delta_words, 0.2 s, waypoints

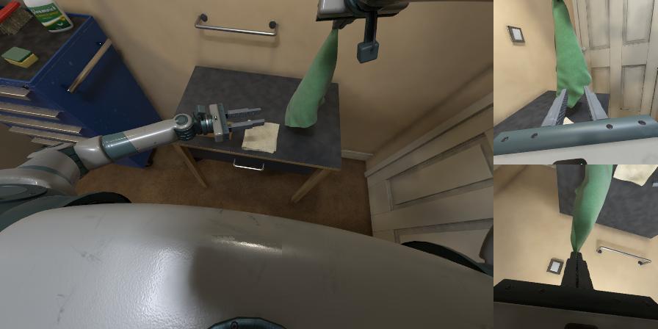R 216 249 478, 21 64 74, -98 14 15, 2. L 44 516 419, 97 7 23, 23 0 -97, 39. Base. Camera 1472, 0 91 41, 100 0 0

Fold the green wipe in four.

R right 1 tipaway 0 close 2 L left 2 tipaway 0 open 1 B500500500
